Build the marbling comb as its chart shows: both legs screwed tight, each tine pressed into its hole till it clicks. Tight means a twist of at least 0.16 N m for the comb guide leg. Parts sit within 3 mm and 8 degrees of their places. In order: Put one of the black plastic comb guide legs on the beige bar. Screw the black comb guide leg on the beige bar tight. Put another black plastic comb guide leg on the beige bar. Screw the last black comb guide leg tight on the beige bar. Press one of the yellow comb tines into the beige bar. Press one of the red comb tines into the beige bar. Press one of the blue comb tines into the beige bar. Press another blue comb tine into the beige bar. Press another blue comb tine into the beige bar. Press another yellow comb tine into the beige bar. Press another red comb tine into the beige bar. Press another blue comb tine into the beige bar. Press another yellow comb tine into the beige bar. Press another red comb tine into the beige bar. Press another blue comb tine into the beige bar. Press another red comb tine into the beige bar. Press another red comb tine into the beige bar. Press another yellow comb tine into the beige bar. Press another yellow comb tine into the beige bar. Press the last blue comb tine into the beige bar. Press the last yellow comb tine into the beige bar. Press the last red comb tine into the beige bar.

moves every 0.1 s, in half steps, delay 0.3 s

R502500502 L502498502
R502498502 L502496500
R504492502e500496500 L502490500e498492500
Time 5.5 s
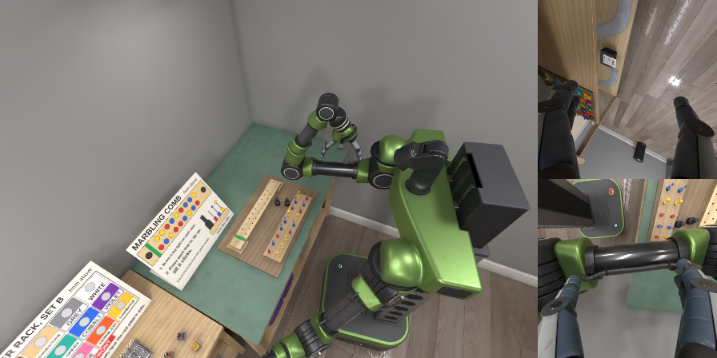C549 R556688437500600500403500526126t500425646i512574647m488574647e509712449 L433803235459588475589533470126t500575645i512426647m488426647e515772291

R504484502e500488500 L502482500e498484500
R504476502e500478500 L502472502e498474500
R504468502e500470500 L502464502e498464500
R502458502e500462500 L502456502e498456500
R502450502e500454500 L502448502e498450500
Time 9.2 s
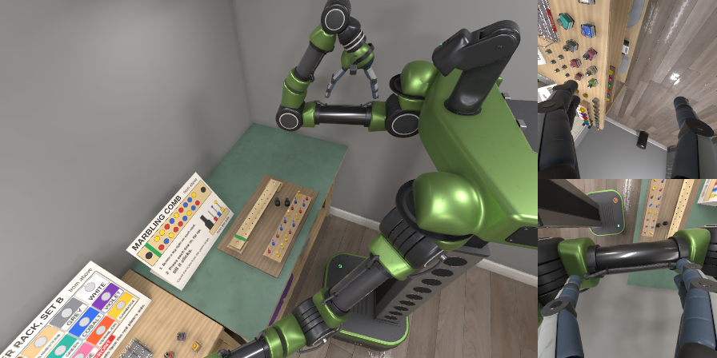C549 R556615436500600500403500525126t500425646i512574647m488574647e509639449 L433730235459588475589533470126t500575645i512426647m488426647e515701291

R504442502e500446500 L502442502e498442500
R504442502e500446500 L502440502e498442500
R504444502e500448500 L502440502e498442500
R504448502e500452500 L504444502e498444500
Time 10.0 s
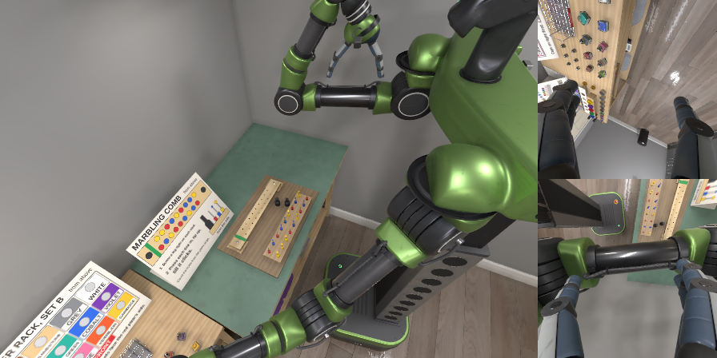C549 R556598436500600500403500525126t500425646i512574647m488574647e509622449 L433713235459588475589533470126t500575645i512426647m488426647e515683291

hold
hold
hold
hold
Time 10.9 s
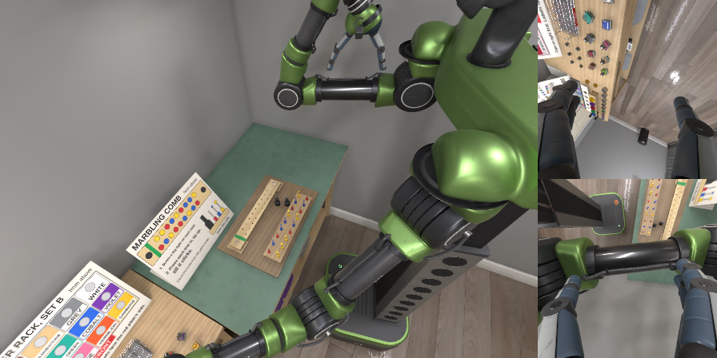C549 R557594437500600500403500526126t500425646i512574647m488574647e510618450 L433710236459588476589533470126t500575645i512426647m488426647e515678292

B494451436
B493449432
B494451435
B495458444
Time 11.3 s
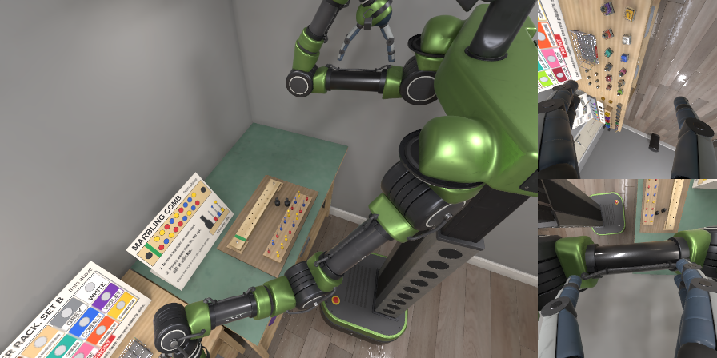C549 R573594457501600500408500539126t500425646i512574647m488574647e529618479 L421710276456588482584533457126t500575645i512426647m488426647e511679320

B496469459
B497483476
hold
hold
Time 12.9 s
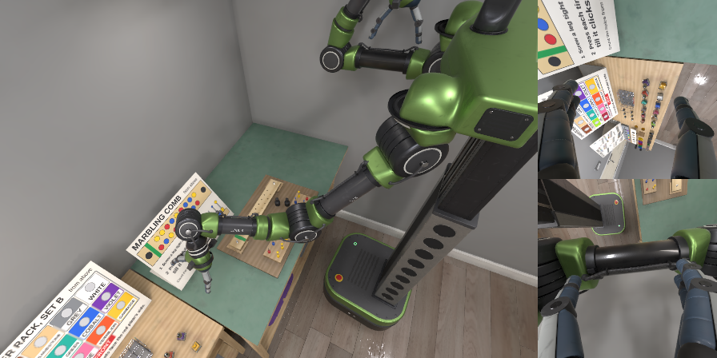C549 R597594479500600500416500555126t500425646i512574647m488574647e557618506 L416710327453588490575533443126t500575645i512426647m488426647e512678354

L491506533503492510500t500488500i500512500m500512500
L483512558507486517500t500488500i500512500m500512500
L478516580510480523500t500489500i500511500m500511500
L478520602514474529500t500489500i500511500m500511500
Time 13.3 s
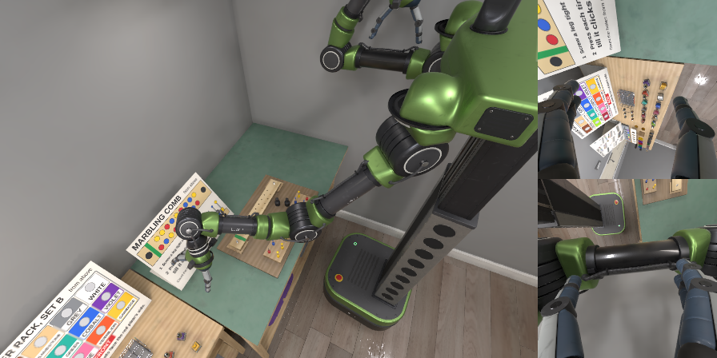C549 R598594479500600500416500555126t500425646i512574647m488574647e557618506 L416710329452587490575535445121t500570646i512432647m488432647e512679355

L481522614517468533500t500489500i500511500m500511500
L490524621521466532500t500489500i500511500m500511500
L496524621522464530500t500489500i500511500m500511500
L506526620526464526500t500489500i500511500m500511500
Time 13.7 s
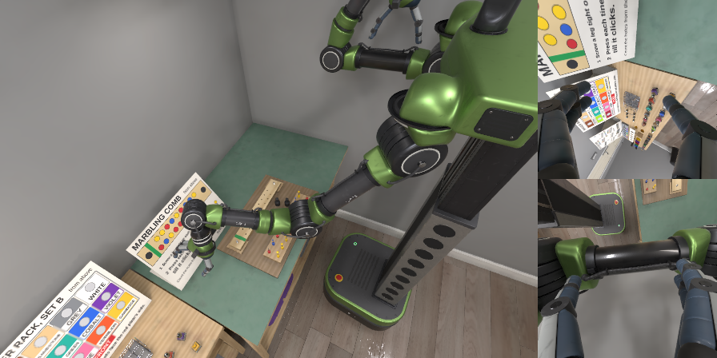C549 R597594479500600500416500555126t500425646i512574647m488574647e557618506 L412713343441580488576549457092t500555646i512446647m488446647e515681361

L512528619528462524500t500489500i500511500m500511500
L522530619530460520500t500489500i500512500m500512500
L529532618530460518500t500488500i500512500m500512500
L541534615531458514500t500497499i500502499m500502499
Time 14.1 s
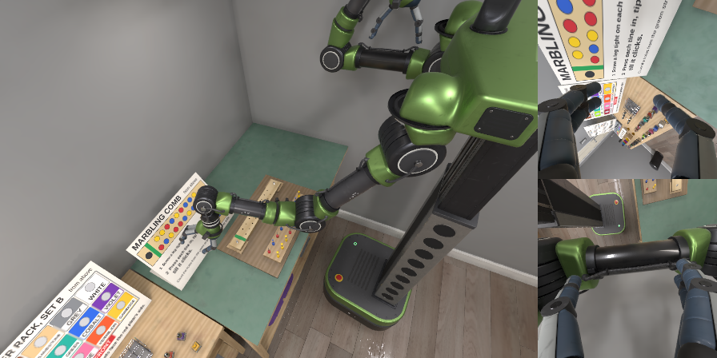C549 R597594479500600500416500555126t500425646i512574647m488574647e557618506 L411717362432572485574565480065t500542646i512459647m488459647e520685367

L547534613531458510500t500487497i500510498m500510498
L557536610533456505500t500497500i500502500m500502500
L565538609532456501500t500489498i500509499m500509499
L575542606534456497500t500501501i500501501m500501501
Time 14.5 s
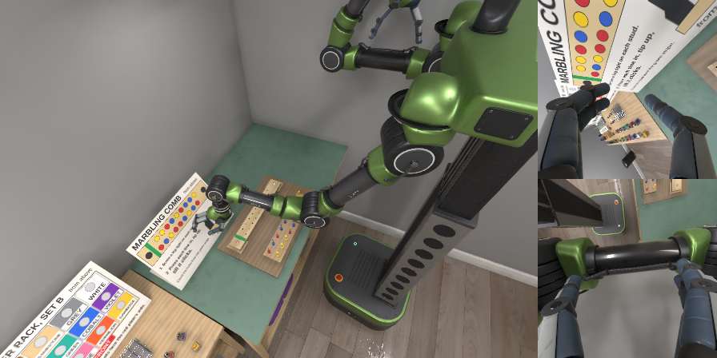C549 R597594479500600500416500555126t500425646i512574647m488574647e557618506 L416723381430569480569572508045t500531645i512469646m488469646e526689373

L581544606534456495500t500494499i500505499m500505499
L588546603533454491500t500504502i500499501m500499501
L596546601531454487500t500503501
L606546598531454483500
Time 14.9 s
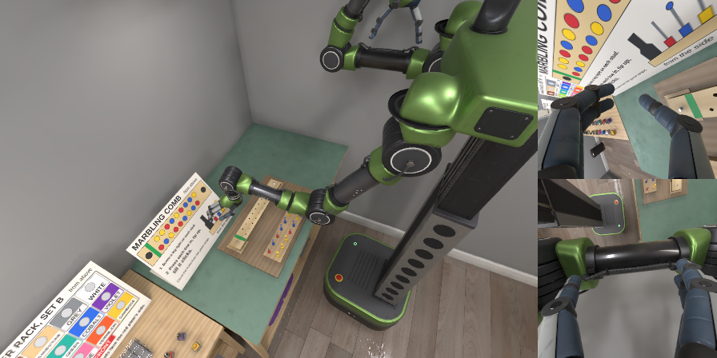C549 R598594480500600500416500555126t500425646i512574647m488574647e557618506 L427729398436573476564568537034t500525645i512474646m488474646e533692377

L614544595530454480500i500499500m500499500
L622544595528454476500
L628542592528454474500
L636542590526454470500
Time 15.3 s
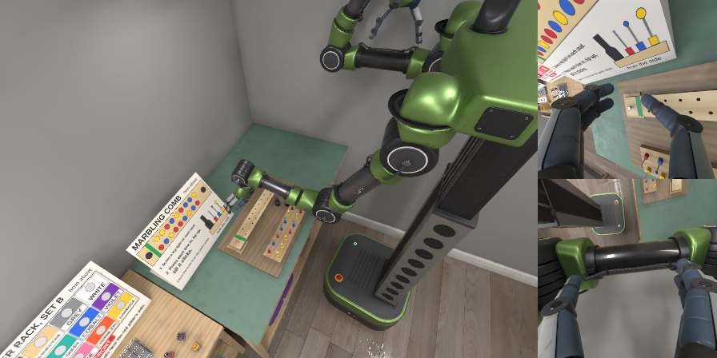C549 R598594480500600500416500555126t500425646i512574647m488574647e557618506 L443737414448582474555555563037t500528646i512473647m488473647e540694380

L639538585523454466500
L639534579519456464500
L630528570517462465500
L611522555514468469500
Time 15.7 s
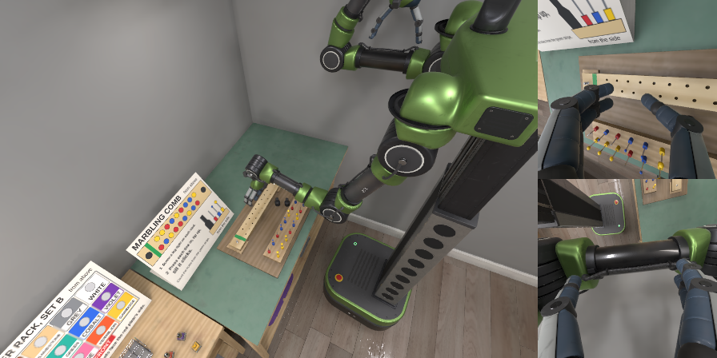C549 R598594480500600500416500555126t500425646i512574647m488574647e557618506 L464744428468592476544537582038t500528646i512473647m488473647e547697381

L588514541510476475500
L556508524
L529502512503492492500
hold
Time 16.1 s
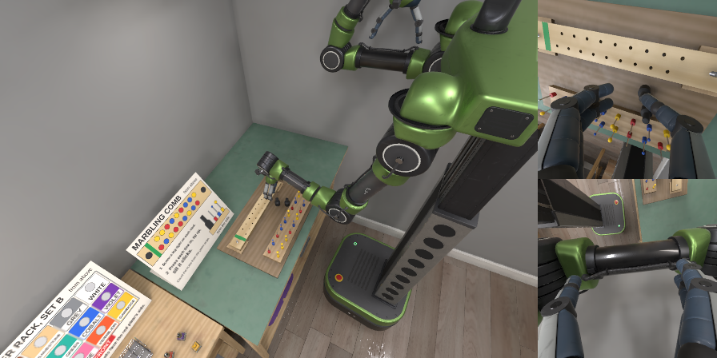C549 R598594480500600500416500555126t500425646i512574647m488574647e557618506 L484748439490597479532523592038t500528646i512473647m488473647e552698381

hold
hold
hold
hold
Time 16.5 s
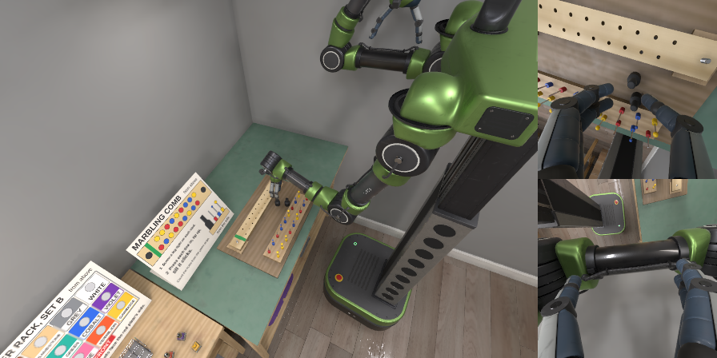C549 R598594480500600500416500555126t500425646i512574647m488574647e557618506 L487749440494598480530521593038t500528646i512473647m488473647e553698381

L502498498
hold
L502498496
hold
L502498498
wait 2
L500514500
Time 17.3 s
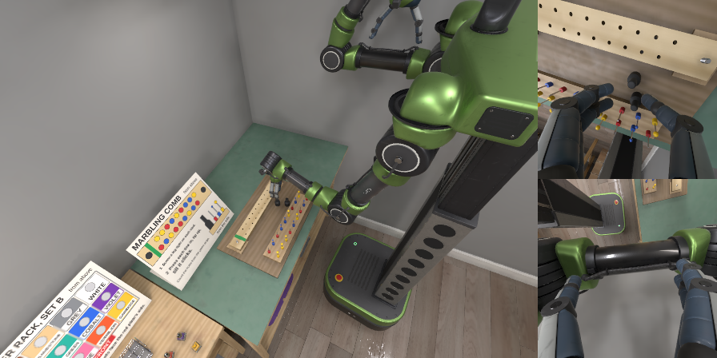C549 R598594480500600500416500555126t500425646i512574647m488574647e557618506 L487749440494598480530521593038t500528646i512473647m488473647e553699381

L498532500
L496556500
L496572502500498502500
L498578500
L500574500
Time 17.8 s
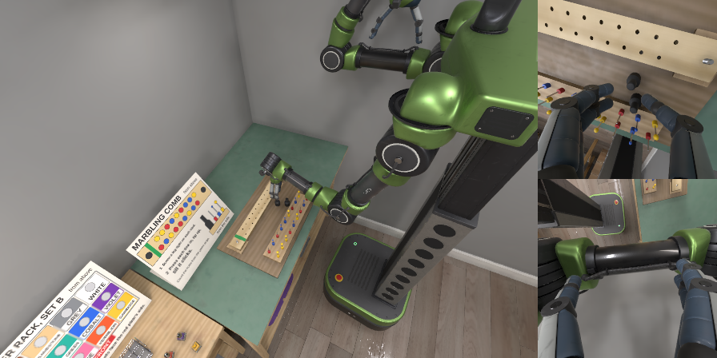C549 R598594480500600500416500555126t500425646i512574647m488574647e557618506 L487753440494598480530521593038t500528646i512473647m488473647e553698381

L502558500
L502542500
hold
L502510498
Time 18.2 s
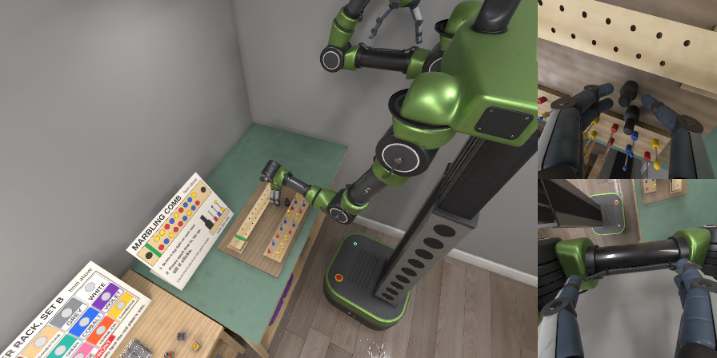C549 R598594480500600500416500555126t500425646i512574647m488574647e557618506 L486765440494598480529521593038t500528646i512473647m488473647e552698381

hold
hold
hold
Lt500495500i500504500m500504500
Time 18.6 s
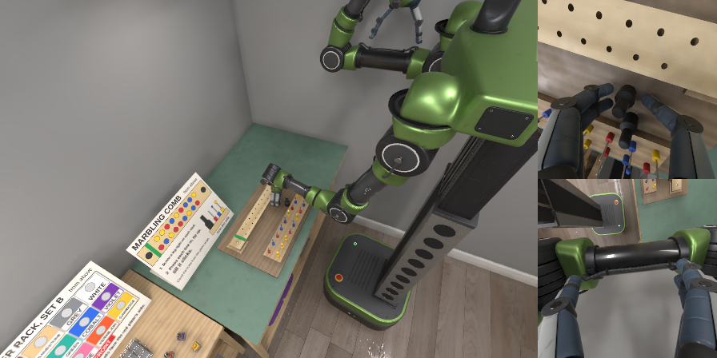C549 R598594480500600500416500555126t500425646i512574647m488574647e557618506 L486768440493598480529521593038t500528646i512473647m488473647e552698381

Li500505500m500505500
Lt500495500i500505500m500505500
Lt500495500i500505500m500505500
Lt500495500i500505500m500505500
Lt500495500i500505500m500505500
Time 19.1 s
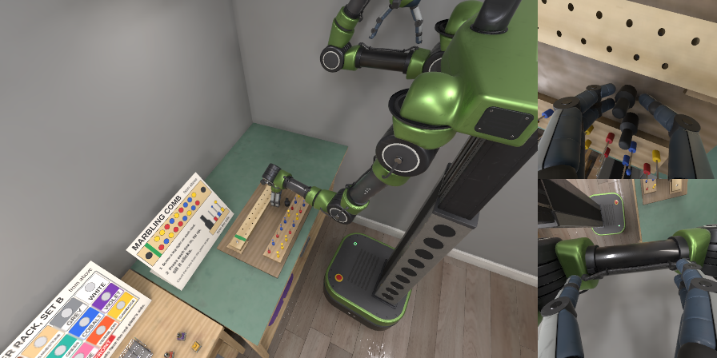C549 R598594480500600500416500555126t500425646i512574647m488574647e557618506 L486768440493598480529521593029t500523646i512477647m488477647e552698381

Lt500499500i500505500m500501500
Lt500496499i500502499m500503499
Lt500491497i500506498m500507498
Lt500486494i500509496m500511496
L502496500t500486494i500510496
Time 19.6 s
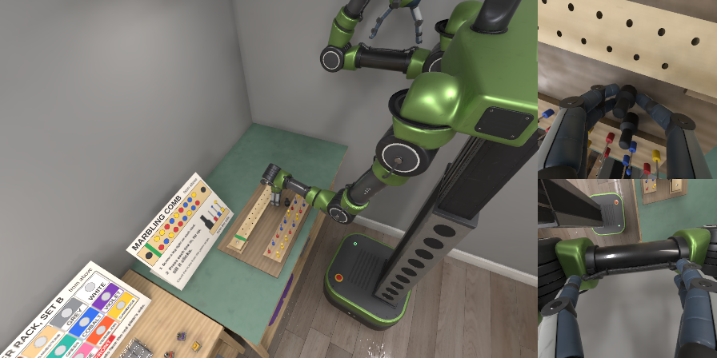C549 R598594480500600500416500555126t500425646i512574647m488574647e557618506 L486768440493598480529521593022t500520646i512481647m488480647e552698381

L502482500t500486494i500511496m500511496
L500462498t500487495
L495438492
L486422481
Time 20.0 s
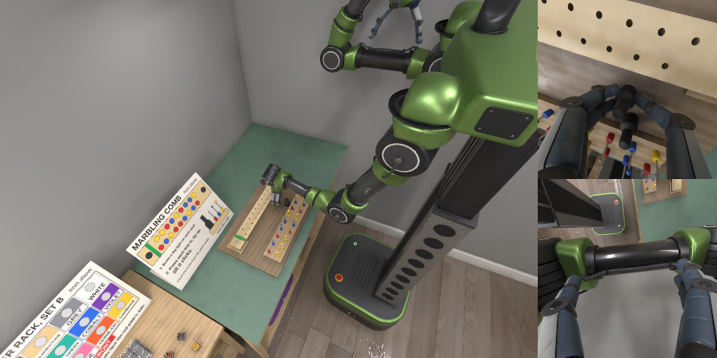C549 R598594480500600500416500555126t500425646i512574647m488574647e557618506 L486767440493598480529521593019t500518645i512482646m488481646e552698381

L466428457
L444446432
L425470412
L416484400
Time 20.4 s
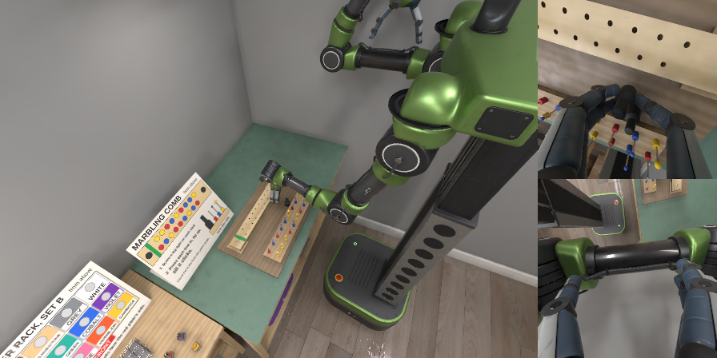C549 R598594480500600500416500555126t500425646i512574647m488574647e557618506 L485758439493598480529521593019t500518645i512482646m488481646e552698380

L413494397
L413498395
L413498397
L413498397
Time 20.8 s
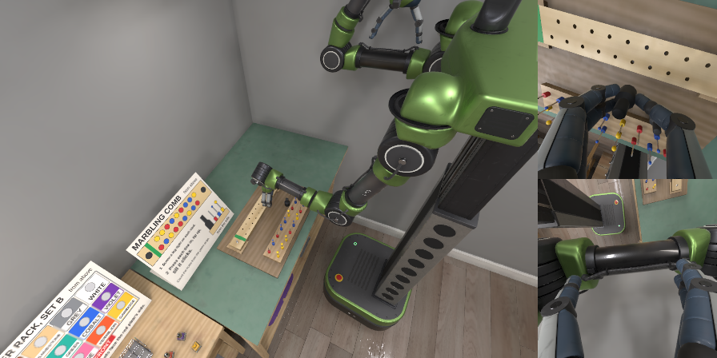C549 R598594480500600500416500555126t500425646i512574647m488574647e557618506 L473753426493598480529521594019t500518645i512482646m488481646e547697378

L413498397500500500500
L413498397
L413498397
L418500400
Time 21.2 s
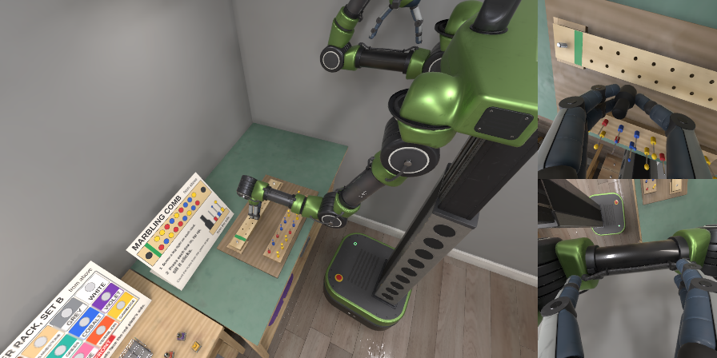C549 R598594480500600500416500555126t500425646i512574647m488574647e557618506 L459753410493598481529520594019t500518645i512482646m488482646e538695375

L429506411
L442512428
L462520455
L482522477
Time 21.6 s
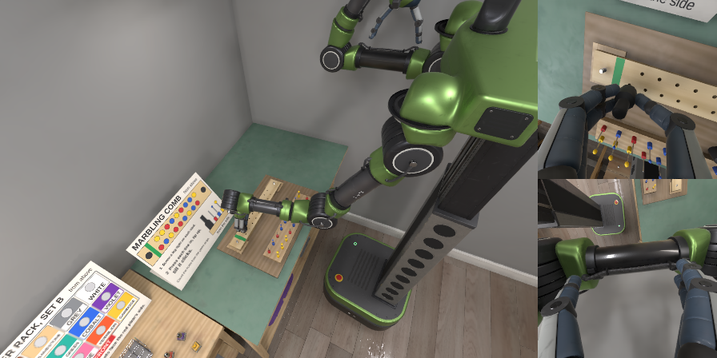C549 R597594479500600500416500555126t500425646i512574647m488574647e557618506 L445754394494598481529520594019t500518645i512482646m488482646e527690371

L495518492
hold
L502502500
hold
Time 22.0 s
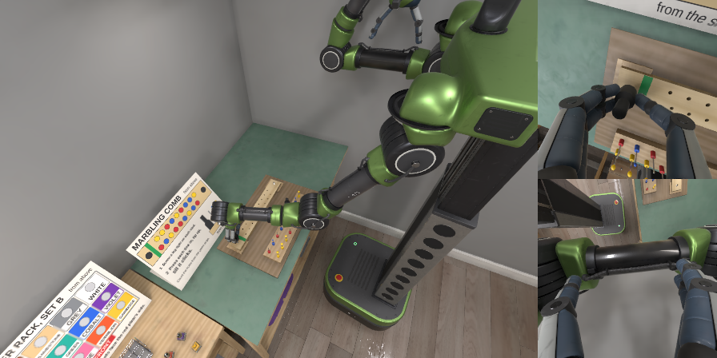C549 R597594479500600500416500555126t500425646i512574647m488574647e557618506 L439757386494598481529520594019t500518645i512482646m488482646e522687370

hold
hold
hold
L504498502
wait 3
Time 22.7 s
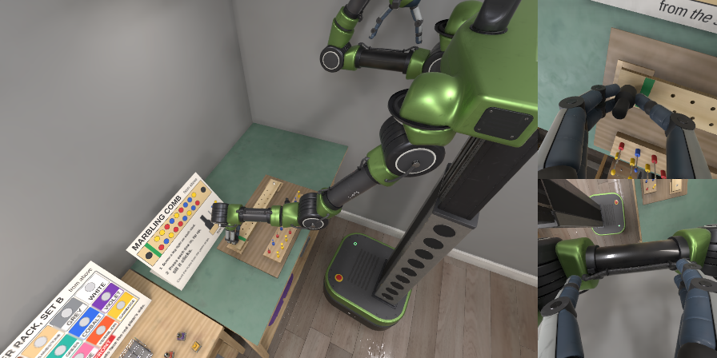C549 R597594479500600500416500555126t500425646i512574647m488574647e557618506 L439758386494598481529520594019t500518645i512482646m488482646e522687370

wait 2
L504498498
L504500498
hold
L504502500
L504504500
L504506500
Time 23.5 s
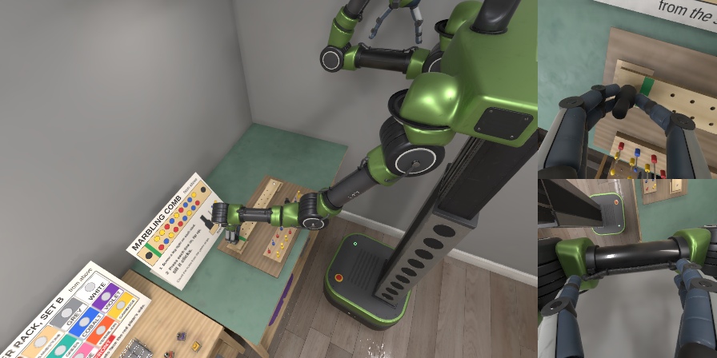C549 R597594479500600500416500555126t500425646i512574647m488574647e557618506 L439758386494598481529520594019t500518645i512482646m488482646e523687370

L502506500
L502508500
L502510500
L502510500
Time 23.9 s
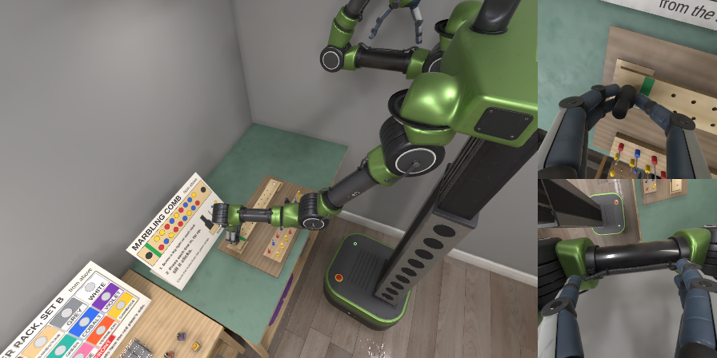C549 R597594479500600500416500555126t500425646i512574647m488574647e557618506 L439759386494598481529520593019t500517645i512482646m488482646e523687370

L502508500
hold
L502502500t500488496i500512496m500512496
hold
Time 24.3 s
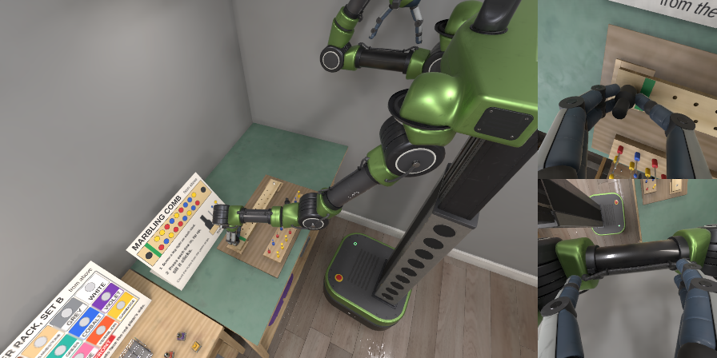C549 R597594479500600500416500555126t500425646i512574647m488574647e557618506 L439761386494598480529521593019t500518645i512482646m488482646e522686370

hold
hold
L504498500500524500500
L504498500498552500500
L506498498498592500500
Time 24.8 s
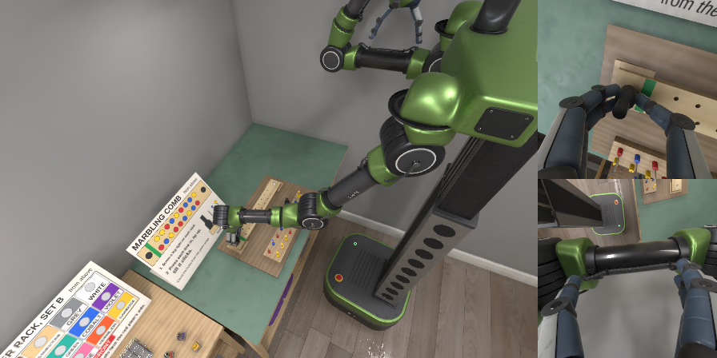C549 R598594479500600500416500555126t500425646i512574647m488574647e557618506 L439762386494598481529520594019t500518645i512482646m488482646e522686370

L506498498498622500500
L506498496500644498500t500488496i500510496m500511496
L506498496500654498500
L504498494500656498500
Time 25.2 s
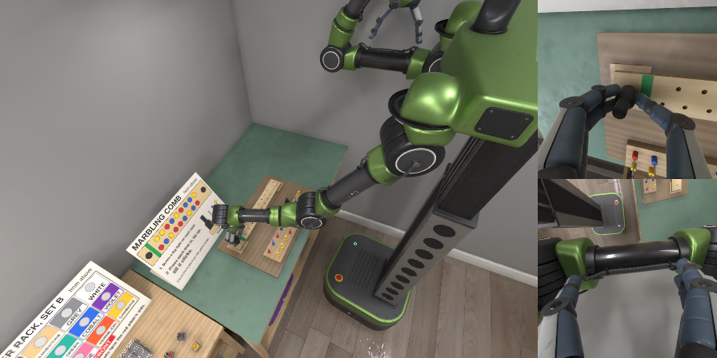C549 R598594480500600500416500555126t500425646i512574647m488574647e557618506 L439762386486598484563522575018t500518645i512482646m488482646e520685370

L504498494500658498500
L502498494500658498500
L500498494498658498500
L498498496498658500500
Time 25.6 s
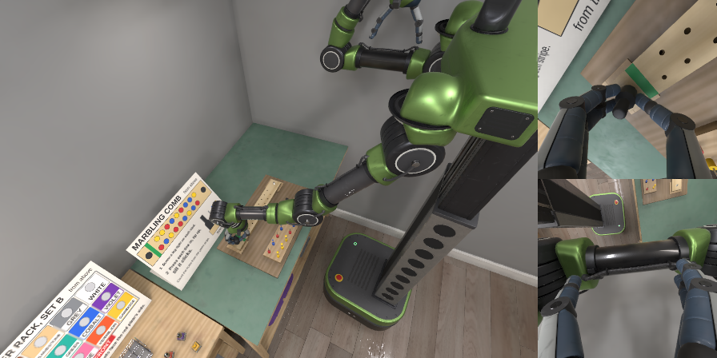C549 R598594479500600500416500555126t500425646i512574647m488574647e557618506 L440762385479598497597522514018t500518645i512482646m488482646e518683371

L498498496498658500500
L498498496498658500500
L496498498498658500500
L496498498498658502500
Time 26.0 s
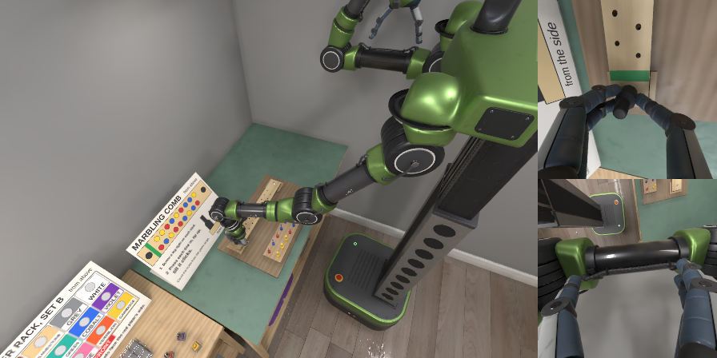C549 R598594479500600500416500555126t500425646i512574647m488574647e557618506 L439762385484598515573521436018t500518645i512483646m488483646e518683373

L496498500500658502500
L496498502500660502500
L496498504500660502500
L496498504500660504500
